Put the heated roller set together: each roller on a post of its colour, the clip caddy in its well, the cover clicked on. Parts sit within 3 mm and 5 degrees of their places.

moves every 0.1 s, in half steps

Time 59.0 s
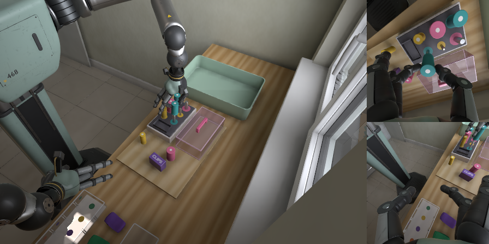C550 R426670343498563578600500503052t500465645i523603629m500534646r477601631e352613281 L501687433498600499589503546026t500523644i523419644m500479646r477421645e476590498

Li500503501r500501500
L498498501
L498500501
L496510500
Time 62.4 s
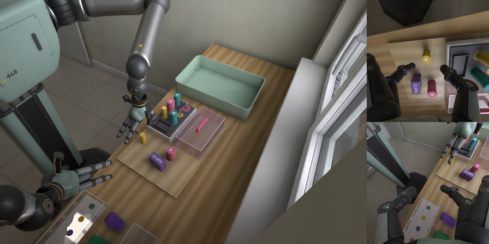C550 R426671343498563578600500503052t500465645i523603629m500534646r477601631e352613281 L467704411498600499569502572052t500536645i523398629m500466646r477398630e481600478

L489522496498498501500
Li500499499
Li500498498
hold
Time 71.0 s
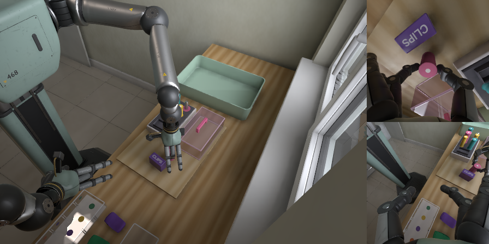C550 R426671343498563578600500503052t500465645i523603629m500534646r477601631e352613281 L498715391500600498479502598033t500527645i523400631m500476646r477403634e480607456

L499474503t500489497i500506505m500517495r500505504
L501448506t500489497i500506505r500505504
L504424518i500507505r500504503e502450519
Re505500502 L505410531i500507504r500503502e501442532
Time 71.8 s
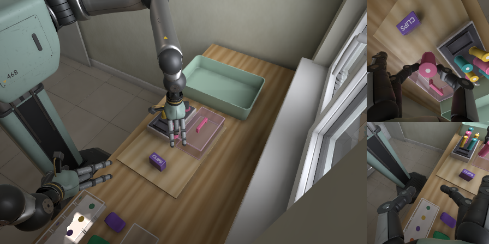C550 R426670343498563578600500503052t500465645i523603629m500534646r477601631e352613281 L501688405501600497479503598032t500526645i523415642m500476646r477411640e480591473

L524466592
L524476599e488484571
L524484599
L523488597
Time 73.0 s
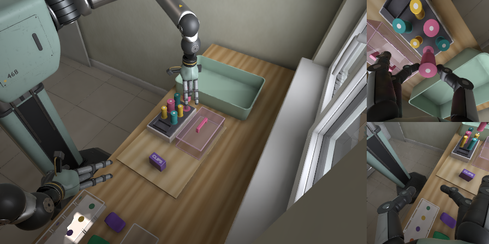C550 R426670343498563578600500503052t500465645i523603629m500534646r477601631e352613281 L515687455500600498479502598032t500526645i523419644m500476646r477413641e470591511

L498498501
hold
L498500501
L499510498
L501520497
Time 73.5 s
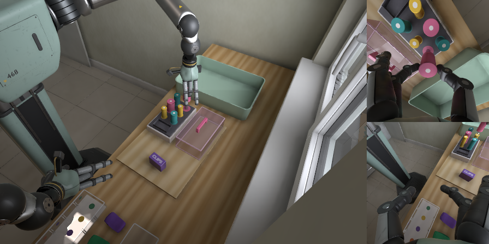C550 R426670343498563578600500503052t500465645i523603629m500534646r477601631e352613281 L515688455500600498479502598032t500526645i523419644m500476646r477413641e471592511

L499526498
L497528499
L497528499
L496528502
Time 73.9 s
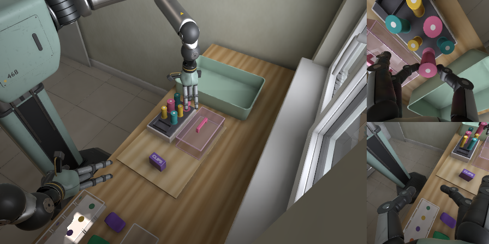C550 R426670343498563578600500503052t500465645i523603629m500534646r477601631e352613281 L515694455500600498479502598032t500526645i523419644m500476646r477413641e472594509

L496528502
L498528501
L497526499
L496522500
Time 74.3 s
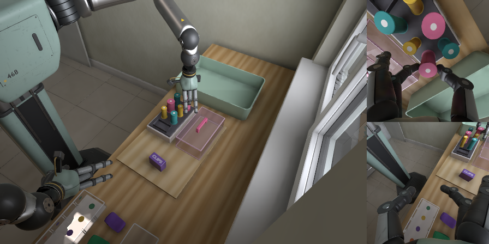C550 R426670343498563578600500503052t500465645i523603629m500534646r477601631e352613281 L515701455500600498479502598032t500526645i523419644m500476646r477413641e473597508

L498512501
hold
hold
hold
Lt500494499m500508498
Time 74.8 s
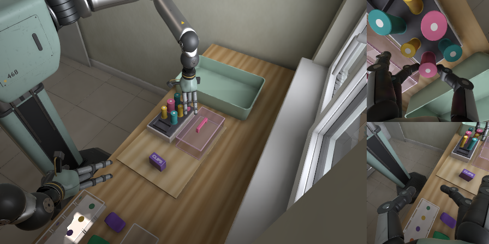C550 R426670343498563578600500503052t500465645i523603629m500534646r477601631e352613281 L515703455500600498479502598032t500526645i523419644m500476646r477413641e473598508

L498496501t500499500m500501500r500499500
Lt500501500m500499500
hold
L498496501t500501500m500500499
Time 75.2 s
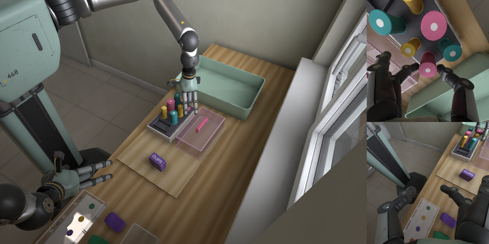C550 R426670343498563578600500503052t500465645i523603629m500534646r477601631e352613281 L515703455500600498479502598036t500528645i523419644m500474647r477413641e473598508

L498492501t500501500m500499500r500501501
L498484501t500505500i500499499m500495500r500501501
L496472500t500510500i500489493m500491500r500493495
L492454488500498500500t500511500i500484490m500489500e500480496
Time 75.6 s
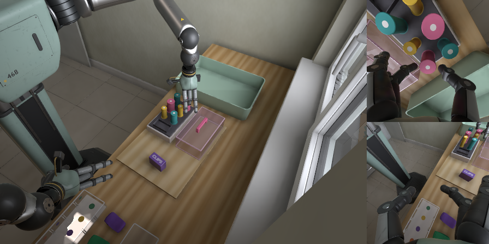C550 R426670343498563578600500503052t500465645i523603629m500534646r477601631e352613282 L515700455500600498479502598043t500531645i523417643m500470647r477412641e472597509

L488442473500494500500t500512500i500485490m500488500r500488491e502470486
L475452448500486500500t500512500i500489492m500489500r500489491
L464470424501480502500t500512500i500492494m500488500r500491493
L460490410501476502500t500512500m500488500r500494494
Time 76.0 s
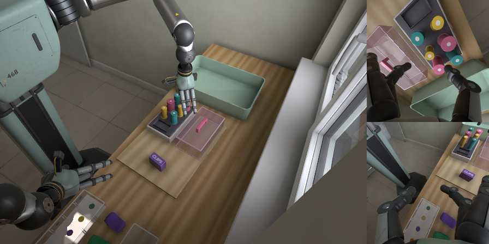C550 R426670343498563578600500503052t500465645i523603629m500534646r477601631e352613281 L509690441500600498468502595073t500546645i523399631m500455647r477402633e474592504

L459508409503476501500t500513500m500488500r500496496
L457516409502476499500i500499499m500490500r500496496e524508426
L459520413500476500500r500498498e519506426
L458522411498476501500
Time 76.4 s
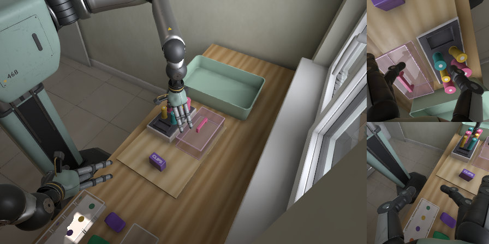C550 R426671343498563578600500503052t500465645i523603629m500534646r477601631e352613281 L501694421500600499451501587095t500556645i523398630m500444647r477402633e479593489

L458524411500478500500
L459526413500478500500r500495495
L460526410500476500500
L461526412500476500500e501520414
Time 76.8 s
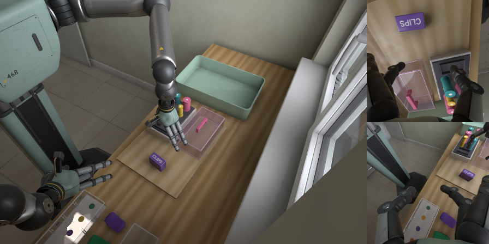C550 R426671343498563578600500503052t500465645i523603629m500534646r477601631e352613281 L493699404500600500438500578096t500557645i523398629m500443647r477402634e481599471

L460526415500478500500
L462526420500478500500
L466528430500480500500
L476526445499486498500
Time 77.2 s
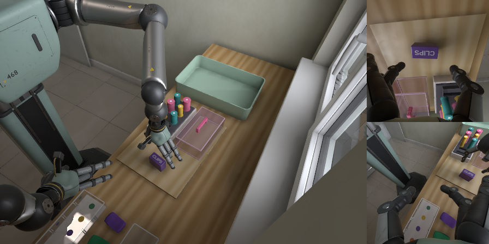C550 R426670343498563578600500503052t500465645i523603629m500534646r477601631e352613281 L486705386500600501426499567096t500557645i523398629m500443647r477402633e479604453

L485522467
L492510488
hold
L499498503
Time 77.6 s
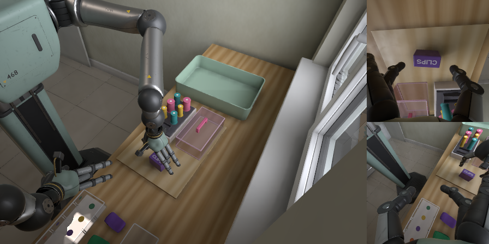C550 R426670343498563578600500503052t500465645i523603629m500534646r477601631e352613281 L484709381500600500424500565096t500557645i523398629m500443647r477402633e478607448

hold
L499500503t500499500m500501500
L501510502498500501500t500495500m500504500
L501522502t500492500m500508500
L500530504t500489500m500510500
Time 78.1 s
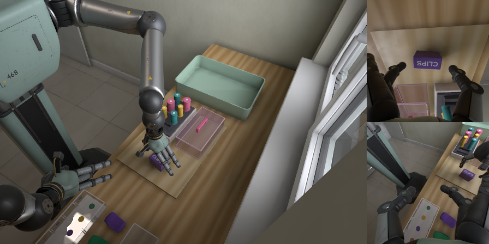C550 R426671343498563578600500503052t500465645i523603629m500534646r477601631e352613281 L484711381500600500424500565089t500554645i523398629m500447647r477402633e478608448

L499530503m500511500e496514486
L499526503m500511500
L499522503t500495500m500510500
L497514503t500495500m500505500
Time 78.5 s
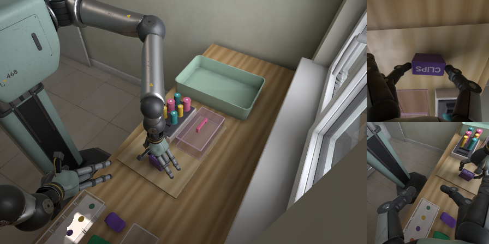C550 R426671343498563578600500503052t500465645i523603629m500534646r477601631e352613282 L484717381500600500424500565069t500546646i523398629m500459647r477402633e478611447

Lt500493500m500500499
L499500503t500501499m500506499r500496496
Lt500496499i500505504m500517497r500498499
Lt500490499i500506505m500527495r500502501
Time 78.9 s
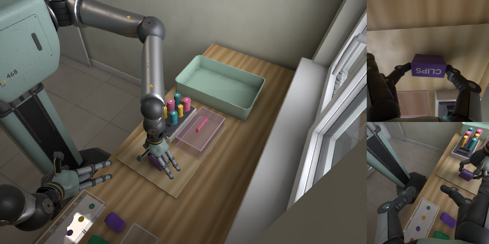C550 R426671343498563578600500503052t500465645i523603629m500534646r477601631e352613282 L484718381500600500424500565066t500546645i523398630m500462646r477402633e478612447

L500494504t500486499i500506505r500505504
L499476512t500481498i500506505m500525495r500506505
L500458524t500480498i500506505r500507505
L502448549498496501500i500507505
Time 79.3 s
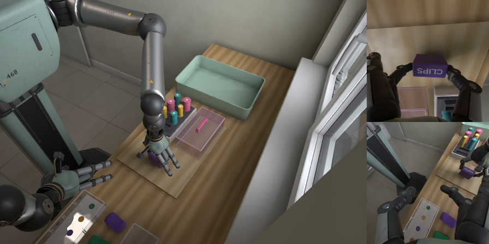C550 R426671343498563578600500503052t500465645i523603629m500534646r477601631e352613282 L484715382500600500424500565064t500546645i523405635m500464646r477406637e479609450

L504446573500492500500t500481498i500507504m500526494r500504503
L506452587500492500500t500482498i500504503r500505503e513466584
L505460594501492502500i500505503
L504468597501492502500i500505503r500501501
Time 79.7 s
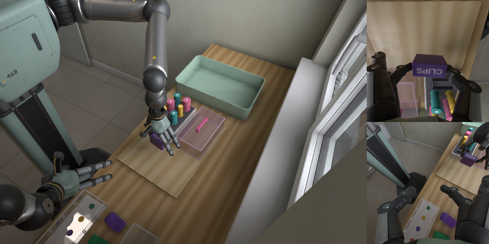C550 R426670343498563578600500503052t500465645i523603629m500534646r477601631e352613281 L485704398500600499421501562064t500545645i523411640m500463646r477413641e481602469

L506472596501492502500i500502501r500502501
L505478590501492502500i500502501
L504486582500492500500i500502501r500501500
L502496563r500501500e489492555
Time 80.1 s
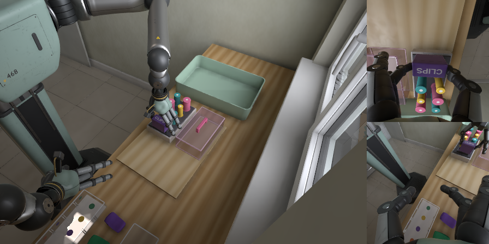C550 R426670343498563578600500503052t500465645i523603629m500534646r477601631e352613282 L486699420500600499417501556064t500545645i523416643m500463646r477416643e479600489

L501504541i500502501r500502501e493498527
L499504518i500502501r500504502
L499502507
hold
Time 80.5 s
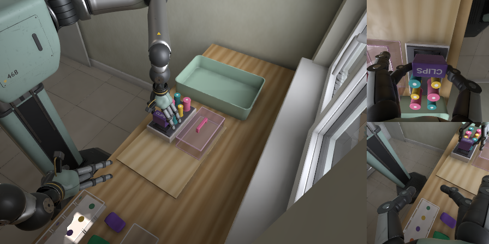C550 R426670343498563578600500503052t500465645i523603629m500534646r477601631e352613282 L487700426500600499417501556064t500545645i523418644m500463646r477418644e478600494

hold
L498500501i500501500r500502501
L499502498502500499500
L500506496
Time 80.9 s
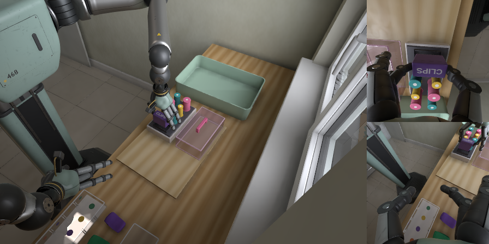C550 R426670343498563578600500503052t500465645i523603629m500534646r477601631e352613281 L487700425500600500417500556064t500545645i523419644m500463646r477420645e478600493

L502508495502500499500i500503501
L501508497501500497500
L500510500501500497500
L498510501
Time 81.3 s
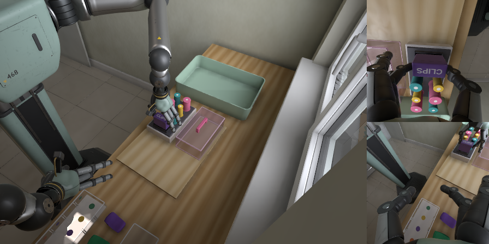C550 R426670343498563578600500503052t500465645i523603629m500534646r477601631e352613281 L487703425501600501417501556064t500545645i523422645m500463646r477421645e479601491

L500510500
L498510501
L498510501
L498508501
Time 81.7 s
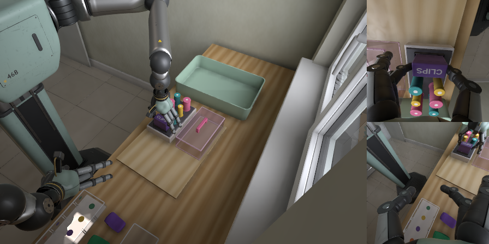C550 R426670343498563578600500503052t500465645i523603629m500534646r477601631e352613281 L487705424501600501417501556064t500545645i523422645m500463646r477421645e479603490

L498510501
L498510501
hold
L498498501
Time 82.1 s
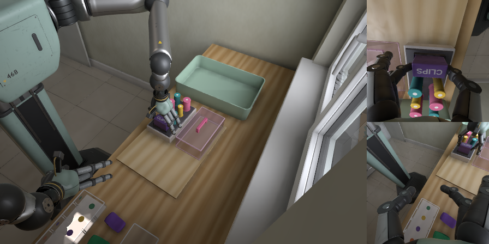C550 R426670343498563578600500503052t500465645i523603629m500534646r477601631e352613282 L487707425502600501417501556064t500545645i523422645m500463646r477421645e479604490

hold
hold
hold
hold
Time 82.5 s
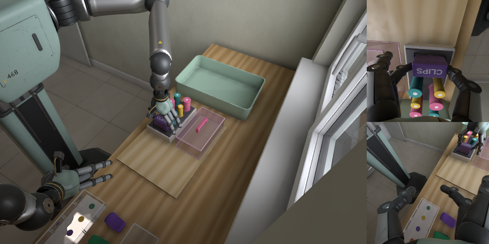C550 R426670343498563578600500503052t500465645i523603629m500534646r477601631e352613281 L487706424502600501417501556064t500545645i523422645m500463646r477421645e479603490

hold
Lt500488499m500517497
L498498501t500497500m500504500
Lt500501500m500499500
hold
L498496501t500501500
L498492501t500501500m500499500
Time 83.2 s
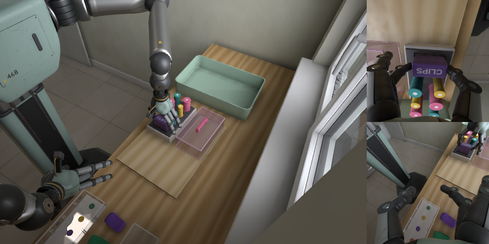C550 R426670343498563578600500503052t500465645i523603629m500534646r477601631e352613281 L487706424501600501417501556068t500547645i523422645m500461647r477421645e479603490

L498484501t500504501m500497500
L499476503t500510501i500490495m500492500r500490495
L499468503t500512500i500484491m500489500r500486492
L499468503i500484490m500489500r500487492
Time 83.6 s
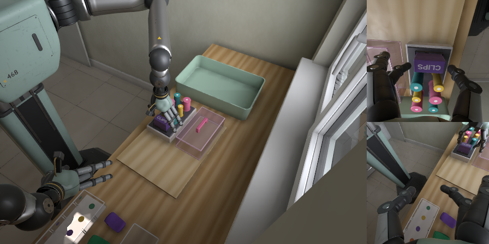C550 R426670343498563578600500503052t500465645i523603629m500534646r477601631e352613281 L487702425501600501417501556082t500555646i523414641m500455647r477413641e479601491

L498480501t500505499i500486490m500493500r500491494
Lt500502499i500490493r500492493
Lt500500499m500499500r500492494
Lt500498500i500496497r500493494
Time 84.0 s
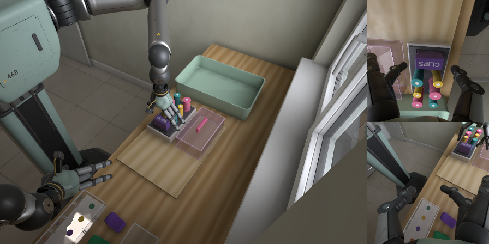C550 R426670343498563578600500503052t500465645i523603629m500534646r477601631e352613281 L487699424501600501417501556093t500559645i523399631m500448647r477402633e479600491

L501496502t500496500m500501500
L507488501t500493500i500499499m500505500
L517482499t500491500m500508500e500478491
L536482497t500489500m500511500e501468482
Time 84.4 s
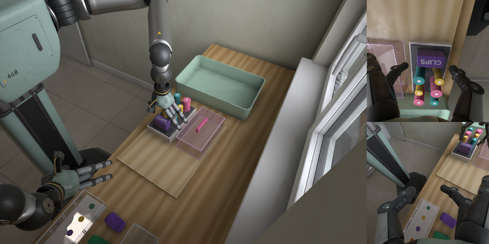C550 R426670343498563578600500503052t500465645i523603629m500534646r477601631e352613281 L489698424501600501417501556087t500555645i523398630m500451647r477398630e479598491

L551482497t500490500m500511500e502476479
L560486497t500492500m500512500
L566492497499500498500t500494500m500512500
L568496496498500496500t500494500m500512500
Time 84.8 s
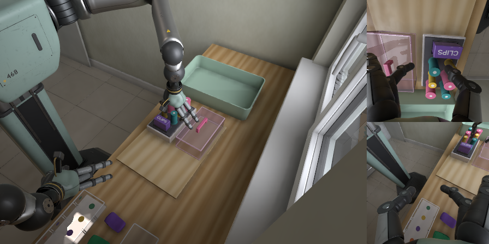C550 R426671343498563578600500503052t500465645i523603629m500534646r477601631e352613281 L502695423501600501417501556061t500544645i523399631m500465647r477398630e479595488

L566496495496498495500t500493500m500505500
L566496497496498495500t500491500m500505500
L565498498496500495500t500489500
L564500496496500495500t500492500m500501500e504502470
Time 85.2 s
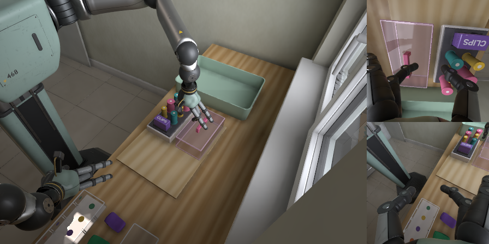C550 R426670343498563578600500503052t500465645i523603629m500534646r477601631e352613281 L517694422504600498417504555045t500536645i523399631m500473647r477398630e480596484

L559500495496500495500t500496499i500499499m500508498r500501501
L553498496t500499500i500498498m500501500r500499499
L545502498t500496500
L532504499t500495499i500498498m500504499r500501500
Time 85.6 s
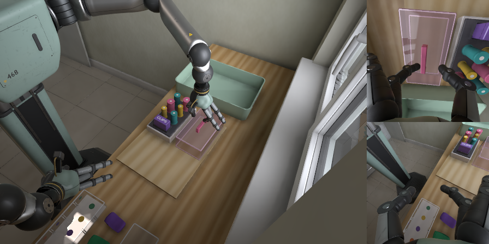C550 R426670343498563578600500503052t500465645i523603629m500534646r477601631e352613281 L529695421505600496417507555038t500532645i523399631m500476646r477398629e481597478

L521504502t500489498i500501501m500514496r500505504
L507502501t500498500i500498498m500498500r500499500
Li500497497
Li500497497m500491502
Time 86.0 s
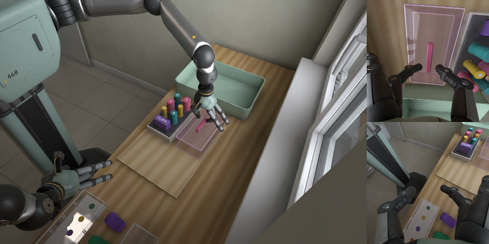C550 R426670343498563578600500503052t500465645i523603629m500534646r477601631e352613281 L532696421506600496417507555027t500525644i523400632m500481645r477399630e481598476

Li500496497
L498500501t500499500i500497498m500501500
L494506496t500495500m500504500
L488512492
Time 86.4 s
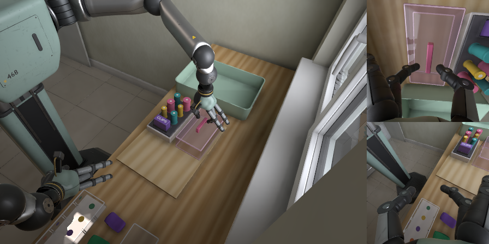C550 R426670343498563578600500503052t500465645i523603629m500534646r477601631e352613281 L532696421506600496417507555034t500527645i523397629m500475646r477397629e481598475

L490518493t500495500m500504500
L495522498t500495500m500504500
L496524502t500495500m500504500
L496520502t500495500m500504500
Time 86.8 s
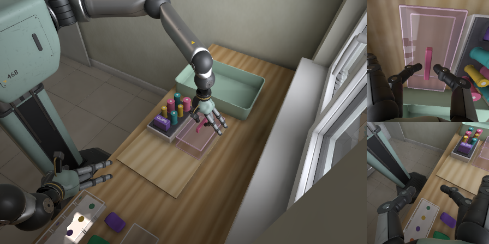C550 R426670343498563578600500503052t500465645i523603629m500534646r477601631e352613281 L531701420506600496417507555022t500520645i523399630m500481646r477397629e481601475

L498510501t500495500m500504500
L498502501t500495500m500504500
Lt500495500m500504500
Lt500495500m500504500
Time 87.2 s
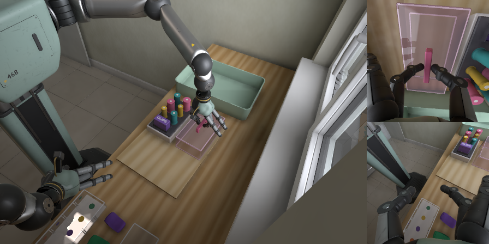C550 R426670343498563578600500503052t500465645i523603629m500534646r477601631e352613281 L531703420506600496417507555012t500515645i523399630m500485646r477397629e481602474

Lt500499500m500499500
Lt500489495i500501500m500517492r500503502
Lt500478488i500503503m500534480r500506505
Lt500470481i500506505m500543469r500506505
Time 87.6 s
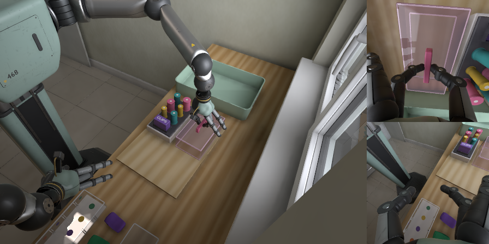C550 R426670343498563578600500503052t500465645i523603629m500534646r477601631e352613281 L531703420506600496417507555008t500513644i523401633m500487645r477400631e481602474

Lt500471482i500506505m500542471r500506505
L498494501i500506505r500506505
L498484501i500506504m500542471r500507505
L496468502r500507504
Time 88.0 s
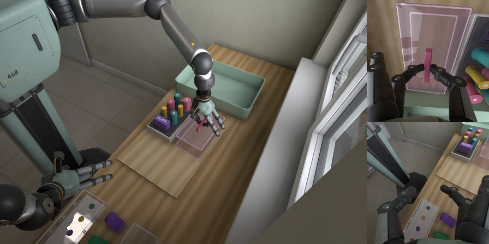C550 R426670343498563578600500503052t500465645i523603629m500534646r477601631e352613281 L531702420506600496417507555007t500512644i523409638m500487645r477407637e481601474

L495446504i500503502r500507504
L492426506i500505503r500507504
L487414510r500507504
L480410513r500507504
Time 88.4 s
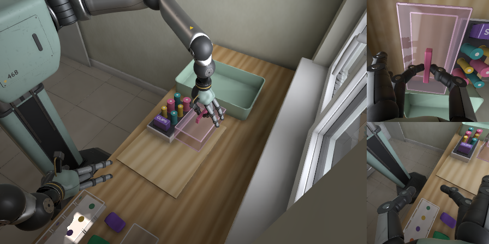C550 R426670343498563578600500503052t500465645i523603629m500534646r477601631e352613281 L529685421506600496417507555007t500512643i523414642m500487645r477417643e480594479

L469412523i500503501m500542470r500506503e488448532
L455426531e483444540
L441444539i500503501r500503501e479454555
L430462549i500504502e477464561
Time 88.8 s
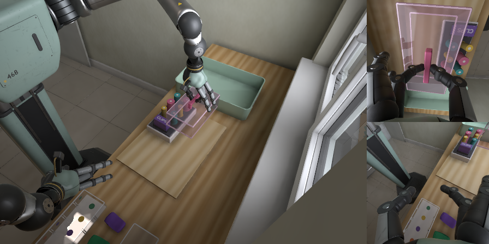C550 R426670343498563578600500503052t500465645i523603629m500534646r477601631e352613281 L520672426506600496417508555007t500512643i523417643m500487645r477421645e476583490

L423480554i500505502e475478566
L425492553e476496565
L432500548e480506557
L443500539
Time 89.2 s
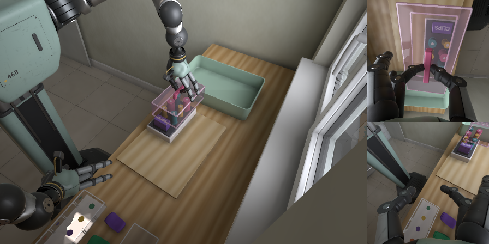C550 R426670343498563578600500503052t500465645i523603629m500534646r477601631e352613281 L503670439507600496417508555007t500512643i523422645m500487645r477423645e471581505

L454504529
L467504519
L483502510
hold
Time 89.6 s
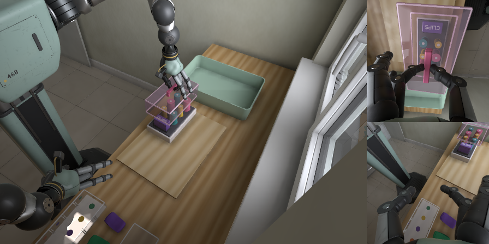C550 R426670343498563578600500503052t500465645i523603629m500534646r477601631e352613281 L498671442506600496417507555007t500512643i523422645m500487645r477423645e468583512

hold
L495518498
L492540497501502497500
L495554498
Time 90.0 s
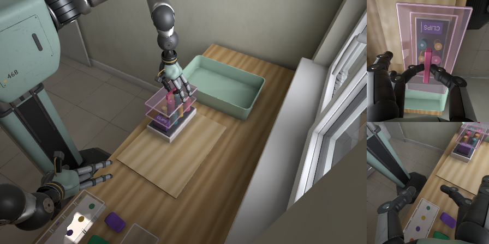C550 R426670343498563578600500503052t500465645i523603629m500534646r477601631e352613281 L497676442507600497417507555007t500512643i523422645m500487645r477423645e469585511

L497556499
L498552501e509516491
L496544502
L496534502
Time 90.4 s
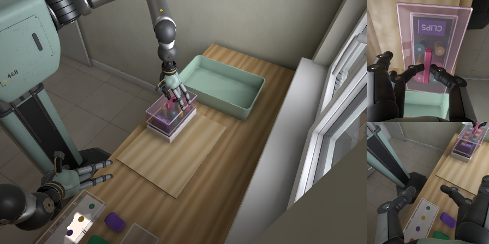C550 R426670343498563578600500503052t500465645i523603629m500534646r477601631e352613281 L497689441507600497417508556007t500512643i523422645m500487645r477423645e471589509

L496524502
L498518501
L498516501
L496514502
